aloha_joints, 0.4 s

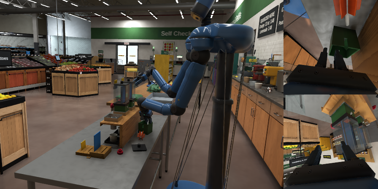R joints 39 24 107 57 -102 -49, 571 -380 387, 66 52 -54, -62 79 0, 64. L joints -34 15 80 33 -87 -77, 404 -151 111, -20 -52 -83, 93 -36 0, 25. Torso joints 703. Base. Camera 238 1520 634, 13 -97 -18, -99 -14 3
[-0.596, 0.254, 1.405, 0.577, -1.519, -1.336, 0.26, 0.683, 0.412, 1.869, 0.994, -1.789, -0.856, 0.68, 0.703, 0.000, 0.000, 0.000]

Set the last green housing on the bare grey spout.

[-0.631, 0.267, 1.312, 0.577, -1.434, -1.351, 0.26, 0.683, 0.412, 1.870, 0.994, -1.789, -0.856, 0.68, 0.703, 0.000, 0.000, 0.000]
